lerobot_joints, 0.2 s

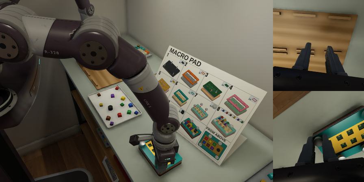R joints 16 59 25 67 0 29 -11, 498 -315 46, -1 0 -100, 9 100 0, 21. L joints 40 43 22 95 0 21 -31, 365 441 120, -1 -1 -100, -15 99 0, 36. Torso joints 867. Base. Camera 321 -674 683, 20 75 -63, 96 -27 -1
{"right_j1.pos": 16.2, "right_j2.pos": 59.5, "right_j3.pos": 25.0, "right_j4.pos": 67.0, "right_j5.pos": 0.1, "right_j6.pos": 29.2, "right_j7.pos": -10.8, "right_grip.pos": 22, "left_j1.pos": 39.7, "left_j2.pos": 42.9, "left_j3.pos": 21.5, "left_j4.pos": 94.5, "left_j5.pos": 0.1, "left_j6.pos": 21.5, "left_j7.pos": -31.3, "left_grip.pos": 38, "t1.pos": 867.3, "forward.pos": 0.0, "left.pos": 0.0, "turn_left.pos": 0.0}

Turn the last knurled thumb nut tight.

{"right_j1.pos": 16.1, "right_j2.pos": 59.5, "right_j3.pos": 25.1, "right_j4.pos": 66.8, "right_j5.pos": 0.0, "right_j6.pos": 28.9, "right_j7.pos": 18.0, "right_grip.pos": 18, "left_j1.pos": 39.6, "left_j2.pos": 42.9, "left_j3.pos": 21.5, "left_j4.pos": 94.5, "left_j5.pos": 0.0, "left_j6.pos": 21.5, "left_j7.pos": -31.2, "left_grip.pos": 38, "t1.pos": 867.2, "forward.pos": 0.0, "left.pos": -0.1, "turn_left.pos": 0.0}
